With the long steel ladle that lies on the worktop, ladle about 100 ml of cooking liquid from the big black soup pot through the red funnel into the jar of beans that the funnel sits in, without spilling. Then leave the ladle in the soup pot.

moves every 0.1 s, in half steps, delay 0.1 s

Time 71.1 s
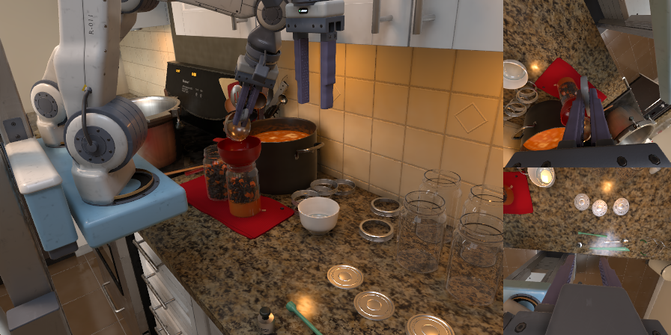C524 R523540396500600500559500419040e451464397 L489563452464590523407466487007e443490456

hold
hold
hold
hold
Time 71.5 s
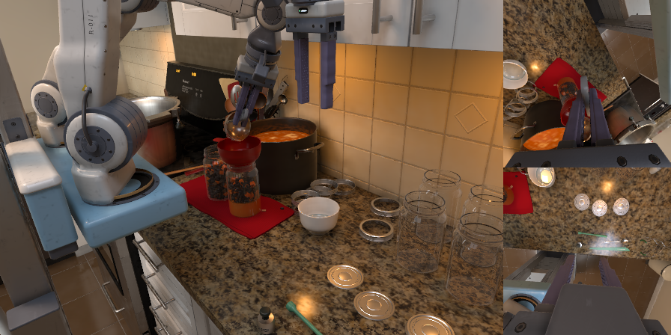C524 R523540396500600500559500419040e451464397 L489563452464590523407466487007e443490456

hold
hold
hold
hold
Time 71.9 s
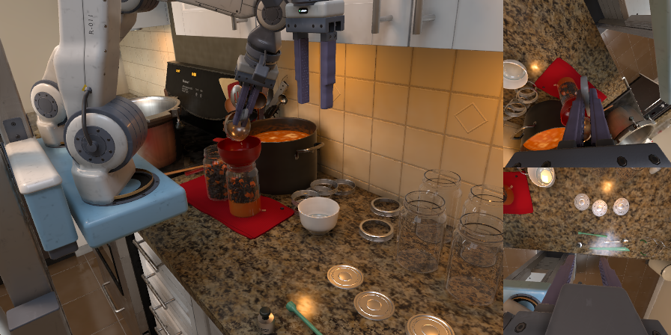C524 R523540396500600500559500419040e451464397 L489563452464590523407466487007e443490456

hold
hold
hold
hold
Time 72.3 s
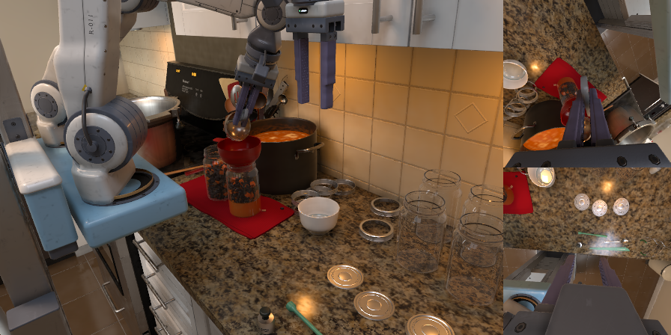C524 R523540396500600500559500419040e451464397 L489563452464590523407466487007e443490456

hold
hold
hold
hold
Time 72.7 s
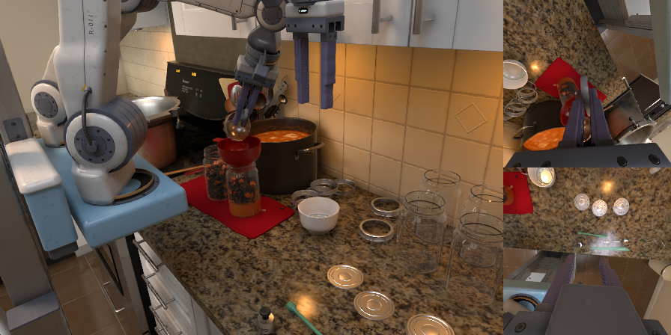C524 R523540396500600500559500419040e451464397 L489563452464590523407466487007e443490456

hold
hold
hold
hold
